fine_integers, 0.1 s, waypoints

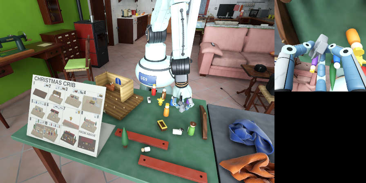R 263 319 86, -23 14 -96, -28 -96 -7, 14, tips 0 -22 147, 7 9 144, -7 9 144. Base. Camera 899 433 559, -71 -45 -54, -54 84 0
26315,31910,8596,-29851,4202,3814,1405,0,-2210,14711,726,890,14357,-740,879,14353,0,0,0

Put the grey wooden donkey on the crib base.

28976,21570,14947,-29597,5968,3842,0,0,-896,14178,340,65,13992,-368,54,13998,-25,17,0
